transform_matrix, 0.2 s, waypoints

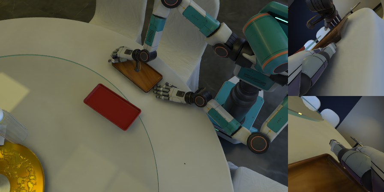R 321 -691 755, 10 -39 -91, 13 -91 40, 0, tips 64 96 80, 22 77 108, 5 66 109, -12 61 103, -30 60 92. L 346 -342 710, 9 -39 -92, -13 91 -40, 26, tips 56 -104 74, 26 -140 92, 3 -148 98, -17 -141 93, -40 -120 81. Camera 981 -50 2049, -38 -27 -89, -54 84 -3
right matrix: 0.987 0.128 0.095 0.321 0.156 -0.906 -0.394 -0.691 0.036 0.404 -0.914 0.755; gripper: 0.000; thumb: 0.064 0.096 0.080; index: 0.022 0.077 0.108; middle: 0.005 0.066 0.109; ring: -0.012 0.061 0.103; little: -0.030 0.060 0.092
left matrix: -0.987 -0.135 0.093 0.346 -0.160 0.908 -0.387 -0.342 -0.032 -0.397 -0.917 0.710; gripper: 0.026; thumb: 0.056 -0.104 0.074; index: 0.026 -0.140 0.092; middle: 0.003 -0.148 0.098; ring: -0.017 -0.141 0.093; little: -0.040 -0.120 0.081

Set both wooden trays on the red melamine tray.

right matrix: 0.987 0.129 0.096 0.322 0.156 -0.906 -0.393 -0.688 0.036 0.403 -0.914 0.755; thumb: 0.062 0.097 0.080; index: 0.022 0.072 0.107; middle: 0.005 0.064 0.107; ring: -0.012 0.058 0.101; little: -0.030 0.057 0.091
left matrix: -0.987 -0.132 0.093 0.345 -0.157 0.912 -0.380 -0.344 -0.034 -0.389 -0.920 0.710; gripper: 0.027; index: 0.027 -0.140 0.092; middle: 0.005 -0.150 0.096; ring: -0.017 -0.142 0.093
